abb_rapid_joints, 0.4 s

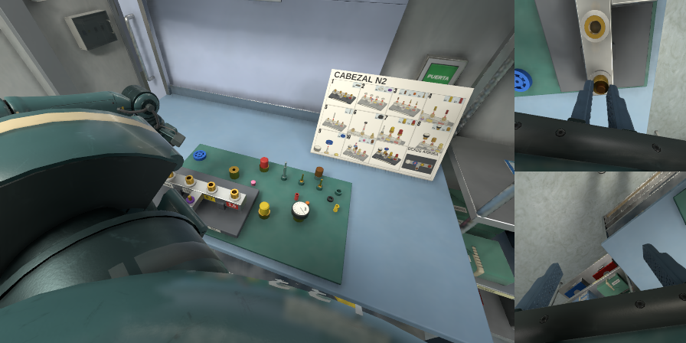R joints 116 56 -94 121 -68 98 -114, 358 -214 330, 0 0 -100, 0 100 0, 110. L joints 91 119 -107 110 -97 76 -90, 198 571 112, -1 1 -100, -99 -14 1, 19. Torso joints 493. Base. Head 47 46. Camera 84 59 562, 47 51 -72, 73 -68 0
T_ROB_R: MoveAbsJ [116.3,56.5,-94.0,121.2,-68.1,97.8,-114.2], vmax, fine, tool0;
T_ROB_R: g_MoveTo 110.0;
T_ROB_L: MoveAbsJ [91.1,119.0,-107.2,110.2,-96.9,75.6,-89.6], vmax, fine, tool0;
T_ROB_L: g_MoveTo 19.3;
Set_torso [492.8];
Set_base [0.0,0.0,0.0];
Set_head [47.2,45.8];

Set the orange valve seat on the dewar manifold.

T_ROB_L: MoveAbsJ [91.0,119.2,-105.7,110.8,-96.4,76.9,-87.8], vmax, fine, tool0;
T_ROB_L: g_MoveTo 21.5;
Set_base [0.1,0.0,0.0];
